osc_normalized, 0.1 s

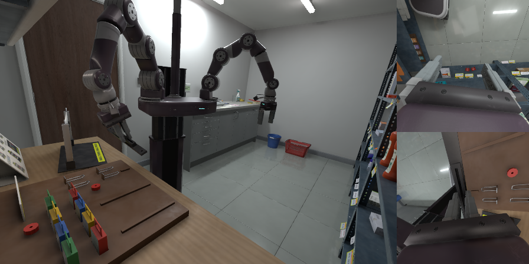R 286 -372 211, -8 36 -93, 16 -92 -37, 15. L 322 432 227, 0 0 -100, 0 100 0, 94. Base. Camera 980 -508 438, -79 54 -28, 55 83 7

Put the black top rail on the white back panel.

[-0.136, -0.077, 0.054, 0.002, 0.006, -0.024, 1.00, 0.000, 0.000, 0.000, 0.000, 0.000, 0.000, -1.00, 0.000, 0.000, 0.000]
